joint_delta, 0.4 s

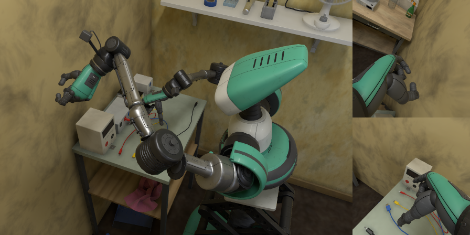R joints 72 47 -53 132 -126 76 -111, 456 -20 996, 3 38 -92, 97 21 12, 72, tips 15 -12 123, 16 105 124, 6 43 75, -10 40 68, -22 38 64. L joints 142 34 -99 79 -114 107 -11, 625 260 1294, 88 7 -46, 27 -88 39, 14, tips 17 -27 107, 17 -67 108, 6 -44 74, -10 -40 66, -22 -39 60. Torso joints 200. Base. Camera 69 861 1901, 21 -70 -68, -94 -34 6

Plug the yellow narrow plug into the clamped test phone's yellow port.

R504472468481464522510486t500511501i500489501m500500499r500500498l501501495 L500500500500500499500501t499500500i500500500m500500500l501500500 B500500500
